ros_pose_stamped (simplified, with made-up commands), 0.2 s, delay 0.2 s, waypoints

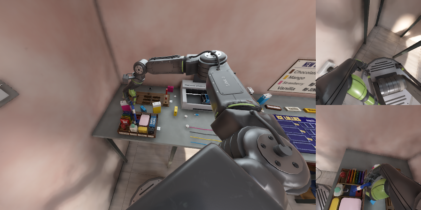R 528 -146 966, -36 10 -93, 82 52 -26, 6, tips 15 38 124, 24 58 125, 6 59 125, -10 41 61, -21 40 55. L 110 187 631, -40 -54 -74, -85 -8 52, 96, tips 15 12 123, 21 -106 124, 4 -106 125, -13 -107 122, -28 -104 102. Base. Head -33 48. Camera 87 -43 1419, 56 -36 -74, -54 -84 0
right_pose: {position: {x: 0.5276, y: -0.1460, z: 0.9657}, orientation: {x: -0.489, y: -0.851, z: 0.048, w: 0.185}}
right_gripper: {position: 0.0060}
right_thumb: {thumb_x: 0.0150, thumb_y: 0.0376, thumb_z: 0.1237}
right_index: {index_x: 0.0238, index_y: 0.0582, index_z: 0.1246}
right_middle: {middle_x: 0.0057, middle_y: 0.0590, middle_z: 0.1246}
right_ring: {ring_x: -0.0098, ring_y: 0.0413, ring_z: 0.0609}
right_little: {little_x: -0.0211, little_y: 0.0401, little_z: 0.0550}
left_pose: {position: {x: 0.1096, y: 0.1867, z: 0.6313}, orientation: {x: 0.735, y: -0.574, z: 0.009, w: 0.362}}
left_gripper: {position: 0.0960}
left_thumb: {thumb_x: 0.0150, thumb_y: 0.0120, thumb_z: 0.1231}
left_index: {index_x: 0.0211, index_y: -0.1057, index_z: 0.1242}
left_middle: {middle_x: 0.0040, middle_y: -0.1062, middle_z: 0.1253}
left_ring: {ring_x: -0.0126, ring_y: -0.1069, ring_z: 0.1215}
left_little: {little_x: -0.0282, little_y: -0.1044, little_z: 0.1022}
base: {forward: 0.0000, left: 0.0000, turn_left: 0.000}
head: {pan: -0.572, tilt: 0.834}

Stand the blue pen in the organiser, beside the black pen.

right_pose: {position: {x: 0.5272, y: -0.1454, z: 0.9570}, orientation: {x: -0.489, y: -0.851, z: 0.048, w: 0.185}}
right_gripper: {position: 0.0024}
right_thumb: {thumb_x: 0.0152, thumb_y: 0.0403, thumb_z: 0.1230}
right_index: {index_x: 0.0236, index_y: 0.0577, index_z: 0.1249}
right_middle: {middle_x: 0.0057, middle_y: 0.0580, middle_z: 0.1242}
right_ring: {ring_x: -0.0100, ring_y: 0.0406, ring_z: 0.0618}
right_little: {little_x: -0.0215, little_y: 0.0402, little_z: 0.0556}
left_pose: {position: {x: 0.1096, y: 0.1872, z: 0.6312}, orientation: {x: 0.734, y: -0.574, z: 0.010, w: 0.362}}
base: {forward: -0.0004, left: -0.0003, turn_left: -0.001}
